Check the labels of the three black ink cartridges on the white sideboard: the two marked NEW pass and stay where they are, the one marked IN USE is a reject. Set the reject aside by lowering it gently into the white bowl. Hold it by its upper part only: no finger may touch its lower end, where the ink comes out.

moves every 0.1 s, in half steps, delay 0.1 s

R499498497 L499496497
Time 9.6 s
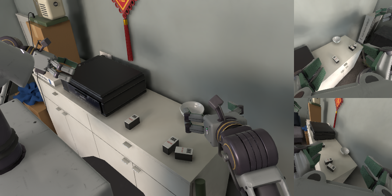C535 R538606380489535593599500512112e557645247 L424604449585553505523472407112e341652394

L514504492502502501500
L537514484504506505495
L560526477504510509500
L577532471507512511493
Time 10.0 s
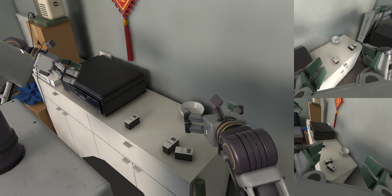C535 R538606380489535593599500512112e557645247 L432608447583556502520475405107e340651395

L588538468509512512500
L591540467507512511493
L589540466507514511500
L589538466509514512493
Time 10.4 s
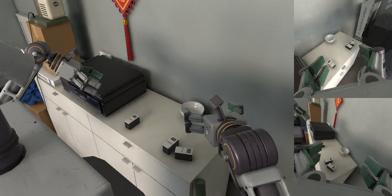C535 R538606380489535593599500512112e557645247 L451617440577563498512481402095e339644403

L585536469507512511500
L580536470506512510500
L566532474507510508494
L545520482506508506500
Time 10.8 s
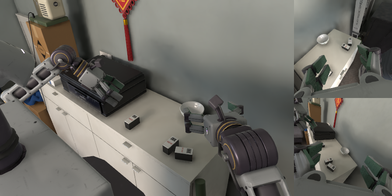C535 R538606380489535593599500512112e557645247 L468626435571570494505487401085e339628417

L528510488
L519506491502504501500
L519508491502504501500e503456523
L521508492502504501500
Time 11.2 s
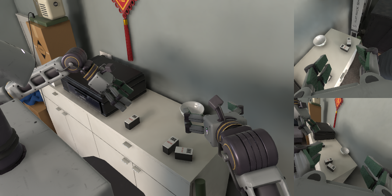C535 R538606380489535593599500512112e557645247 L474628433569572493502489401084e340619422

L519508491502502501500
L518506492503502502500e509468519
L519508491502504504495e522488522
L521510492e531522518
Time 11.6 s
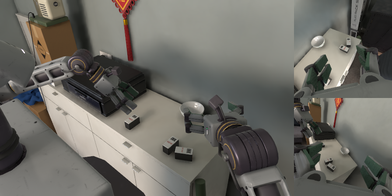C535 R538606380489535593599500512112e557645247 L478631431567574493500490400083e342612427

L527514490502504504500e544548519
L530516488502506504500
L531514486502506504500
L531516486502504504500
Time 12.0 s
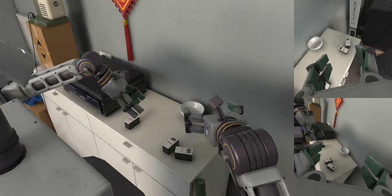C535 R538606380489535593599500512112e557645247 L485635429565576491496491400079e352622431

L540522484504506505494
L556534479507508508500
L571544474507510511494
L578550469506512513500
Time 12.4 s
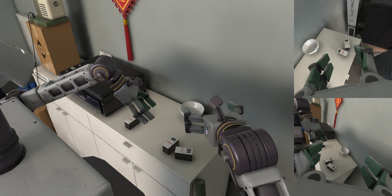C535 R538606380489535593599500512112e557645247 L497643426559580490491495401070e369633434

L578554469507514511500
L576560473507514511500
L570562476507512511500
L557558478507512511500
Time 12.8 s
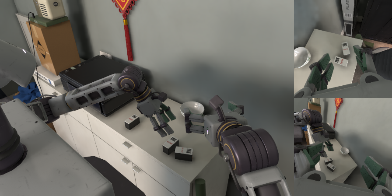C535 R538606380489535593599500512112e557645247 L514656420550586489481498402070e390640435

L542550483505508507500
L528540488502504504500
L517528494
L506514497
